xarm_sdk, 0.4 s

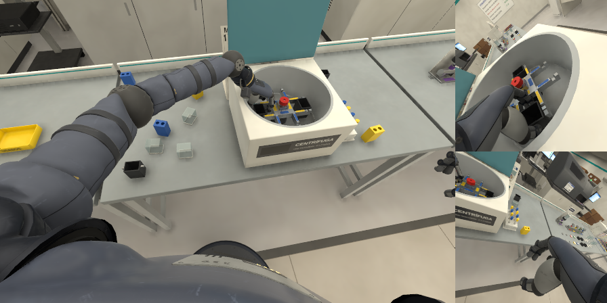R 381 -419 276, -1 0 -100, 99 -15 -1, 43, tips 15 18 125, 24 76 125, 7 76 125, -10 40 66, -21 39 60. L 649 4 124, -1 -1 -100, -38 92 -1, 37, tips 15 -20 124, 24 -72 126, 7 -72 126, -10 -43 56, -22 -42 51. Base. Camera 117 14 665, 51 11 -85, 21 -98 0
right.set_servo_cartesian([381.1, -419.2, 276.1, -179.6, -0.2, 81.2])
right.set_gripper_position(383)
right.move_thumb(14.6, 17.8, 124.7)
right.move_index(24.0, 75.9, 125.2)
right.move_middle(6.8, 76.3, 125.5)
right.move_ring(-9.8, 40.0, 66.0)
right.move_little(-21.3, 38.8, 59.9)
left.set_servo_cartesian([648.6, 3.8, 123.7, -179.7, -1.0, -157.4])
left.set_gripper_position(326)
left.move_thumb(14.9, -20.3, 124.4)
left.move_index(24.2, -72.1, 125.9)
left.move_middle(7.0, -72.1, 125.7)
left.move_ring(-10.1, -43.2, 55.6)
left.move_little(-21.9, -41.8, 51.0)
base.move(0.0, 0.0, 0.0)

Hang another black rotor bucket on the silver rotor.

right.set_servo_cartesian([381.0, -418.8, 276.5, -179.6, -0.2, 81.2])
right.move_thumb(14.2, 17.9, 124.6)
right.move_index(23.8, 76.7, 125.3)
right.move_little(-21.1, 38.9, 60.0)
left.set_servo_cartesian([649.0, 2.6, 157.7, -179.9, -1.0, -156.9])
left.set_gripper_position(476)
left.move_thumb(14.8, -10.8, 124.2)
left.move_index(24.2, -81.9, 125.6)
left.move_middle(7.0, -82.1, 125.5)
left.move_ring(-10.1, -40.7, 58.1)
left.move_little(-21.9, -41.3, 53.0)
base.move(0.2, 0.0, 0.0)
